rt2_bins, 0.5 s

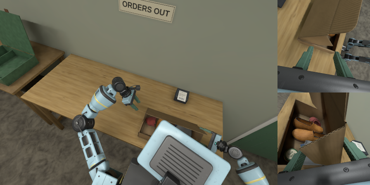R 539 -192 198, 32 87 -38, 77 0 64, 85. L 524 262 317, 7 -57 -82, -99 -14 1, 50. Base. Camera 72 129 1071, 58 17 -79, 36 -93 6

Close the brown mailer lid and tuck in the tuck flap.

0 128 128 128 128 128 128 59 131 84 163 128 126 101 138 128 128 128
